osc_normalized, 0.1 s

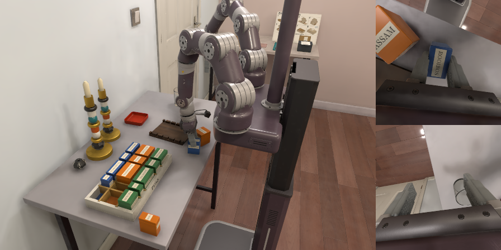R 353 -547 239, 0 0 -100, 0 100 0, 94. L 264 -10 64, -21 -4 -98, -18 98 0, 37. Base. Camera -69 995 813, 29 -80 -53, -94 -35 1

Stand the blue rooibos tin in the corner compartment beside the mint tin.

[0.000, 0.000, 0.000, 0.000, 0.000, 0.000, -1.00, -0.003, -0.002, 0.026, 0.000, 0.000, 0.000, 0.43, 0.000, 0.000, 0.000]
